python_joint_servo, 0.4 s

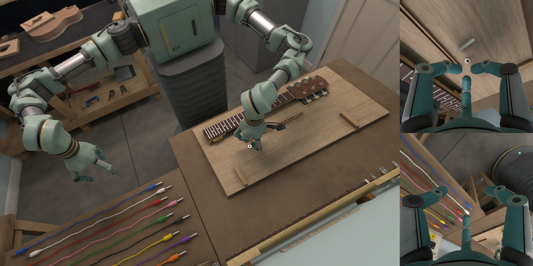R joints 92 77 -85 101 -129 120 52, 421 -485 164, 0 0 -100, -36 93 0, 80, tips 0 -48 147, 42 24 147, -42 24 147. L joints 76 18 -79 86 -144 118 19, 532 56 63, 0 0 -100, 99 -12 0, 18, tips 0 17 132, 14 -9 133, -15 -8 132. Torso joints 396. Base. Camera 825 -177 739, -53 9 -84, 41 90 -16
right.servo_j([1.610, 1.347, -1.477, 1.762, -2.251, 2.087, 0.910])
right.gripper.move(0.080)
right.move_thumb(0.000, -0.048, 0.147)
right.move_index(0.042, 0.024, 0.147)
right.move_middle(-0.042, 0.024, 0.147)
left.servo_j([1.328, 0.308, -1.371, 1.496, -2.510, 2.063, 0.338])
left.gripper.move(0.018)
left.move_thumb(0.000, 0.017, 0.132)
left.move_index(0.014, -0.009, 0.133)
left.move_middle(-0.015, -0.008, 0.132)
torso.move(0.396)
base.move(0.000, 0.000, 0.000)

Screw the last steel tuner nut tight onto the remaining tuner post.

right.servo_j([1.609, 1.347, -1.477, 1.762, -2.250, 2.086, 0.910])
left.servo_j([1.304, 0.294, -1.365, 1.478, -2.532, 2.048, 0.403])
left.move_index(0.015, -0.009, 0.132)
left.move_middle(-0.016, -0.008, 0.133)
